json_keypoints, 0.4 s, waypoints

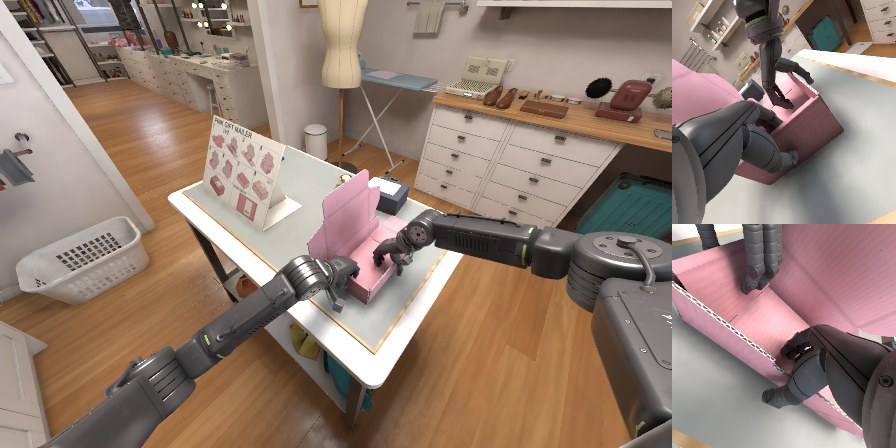R 570 -153 830, -13 -14 -98, 65 73 -19, 55, tips 13 5 104, 18 72 105, 4 73 105, -10 73 102, -23 75 92. L 510 -33 848, 16 -14 -98, -75 63 -21, 25, tips 13 -26 103, 18 -63 105, 4 -63 105, -10 -63 102, -23 -61 92. Base. Head 0 43. Camera 134 -1 1404, 74 0 -68, 0 -100 0
{"right": {"points": [584.9, -136.1, 947.9, 545.2, -180.7, 837.2, 594.4, -125.7, 823.0], "thumb": [12.9, 5.2, 104.3], "index": [17.7, 72.4, 105.3], "middle": [3.7, 73.5, 105.1], "ring": [-10.4, 73.5, 101.7], "little": [-22.9, 75.4, 91.6]}, "left": {"points": [490.6, -16.4, 965.0, 493.3, -18.6, 843.0, 526.9, -46.9, 852.5], "thumb": [13.1, -25.6, 103.4], "index": [17.6, -63.0, 105.2], "middle": [3.7, -63.3, 105.5], "ring": [-10.0, -62.8, 102.2], "little": [-23.2, -60.8, 91.6]}, "base": [0.0, 0.0, 0.000], "head": [0.000, 0.743]}

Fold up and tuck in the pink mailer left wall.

{"right": {"points": [585.8, -135.1, 939.9, 542.6, -183.5, 831.1, 595.5, -124.2, 814.1], "thumb": [11.9, 5.2, 104.3], "index": [17.7, 81.4, 105.3], "middle": [3.6, 76.9, 105.9], "ring": [-10.3, 73.6, 101.7], "little": [-22.9, 75.8, 91.8]}, "left": {"points": [491.9, -15.9, 964.3, 502.5, -25.0, 844.6, 519.3, -39.2, 849.2], "thumb": [14.1, -35.6, 101.0], "index": [17.6, -53.2, 104.0], "middle": [3.7, -57.3, 104.5], "ring": [-10.0, -60.8, 102.2], "little": [-23.2, -57.8, 91.6]}, "base": [0.2, -0.1, 0.000]}
